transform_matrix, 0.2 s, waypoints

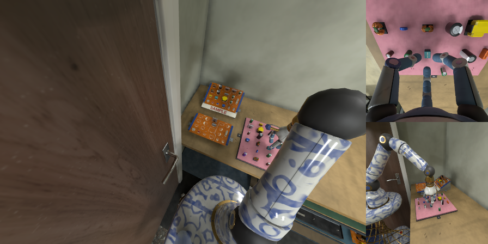R 491 -127 51, -1 1 -100, 86 -50 -2, 28, tips 0 -22 147, 19 11 146, -19 11 146. Base. Camera 6 182 678, 53 26 -81, 43 -90 0
matrix: 0.502 0.864 -0.013 0.491 0.865 -0.502 0.013 -0.127 0.005 -0.018 -1.000 0.051; gripper: 0.028; thumb: 0.000 -0.022 0.147; index: 0.019 0.011 0.146; middle: -0.019 0.011 0.146
base: 0.000 0.000 0.000

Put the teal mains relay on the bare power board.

matrix: 0.503 0.864 -0.009 0.491 0.864 -0.503 0.008 -0.131 0.002 -0.011 -1.000 0.045; thumb: 0.000 -0.023 0.147
